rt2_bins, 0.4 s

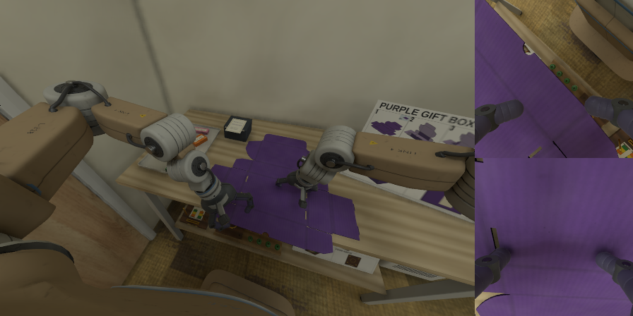R 496 -57 17, 38 7 -92, -11 99 3, 81, tips 0 -50 146, 0 48 146. L 294 92 63, 8 -44 -89, -68 63 -37, 53, tips 0 35 134, 0 -34 134. Base. Head 19 45. Camera 102 28 520, 67 23 -71, 33 -94 0

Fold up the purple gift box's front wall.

0 128 128 126 128 128 128 84 128 128 128 128 128 128 136 126 84 129 127 130 149 128 128 128 128 128 128 128 128 128 128 128
